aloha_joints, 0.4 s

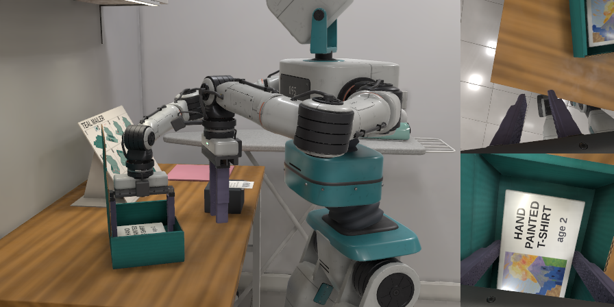R joints 80 15 -92 73 82 -83 148, 520 -57 20, 0 0 -100, -100 -2 0, 127. L joints 91 49 -83 122 94 -96 74, 376 183 153, 1 0 -100, 3 -100 0, 40. Torso joints 348. Base. Camera 611 1243 519, -23 -95 -21, -97 24 0
[1.584, 0.857, -1.451, 2.128, 1.638, -1.674, 1.300, 0.31, 1.397, 0.258, -1.608, 1.275, 1.434, -1.447, 2.580, 1.00, 0.348, 0.000, 0.000, 0.000]

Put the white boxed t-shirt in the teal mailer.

[1.584, 0.858, -1.450, 2.129, 1.638, -1.674, 1.301, 0.31, 1.412, 0.263, -1.598, 1.288, 1.443, -1.466, 2.585, 1.00, 0.348, 0.000, 0.000, 0.000]
